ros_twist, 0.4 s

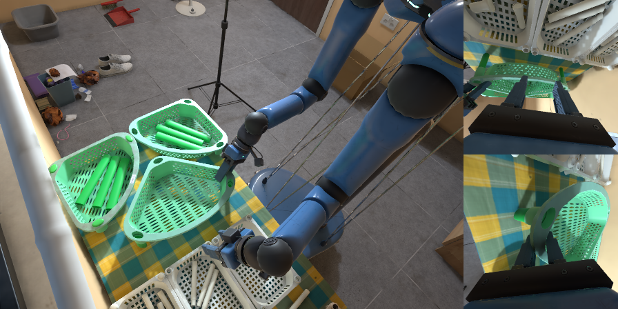R 419 146 87, 39 48 -78, 50 61 62, 25. L 422 402 164, 54 -33 -78, 65 74 13, 52. Base. Camera 457 650 922, -7 -58 -81, -99 -6 13

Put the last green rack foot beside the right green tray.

right_twist: {linear: {x: -0.004, y: 0.001, z: -0.025}, angular: {x: 0.00, y: -0.03, z: -0.02}}
right_gripper: {position: 0.000}
left_twist: {linear: {x: 0.000, y: 0.000, z: 0.000}, angular: {x: 0.00, y: 0.00, z: 0.00}}
left_gripper: {position: 0.052}
cmd_vel: {linear: {x: 0.000, y: 0.000}, angular: {z: 0.000}}
